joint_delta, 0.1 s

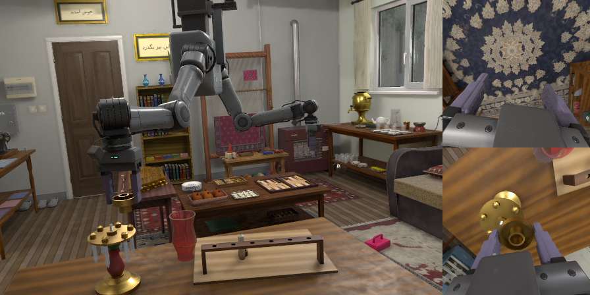R joints -7 47 114 54 -44 -105 -155, -48 -853 1083, 0 0 -100, 100 3 0, 58. L joints 18 -4 6 87 -22 -106 17, 525 228 995, 0 0 -100, 0 -100 0, 94. Torso joints 613. Base. Camera 319 -1659 1340, -14 98 -17, 99 13 -6

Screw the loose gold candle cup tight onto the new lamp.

R407532556395446561484490 L500501499499500501501500
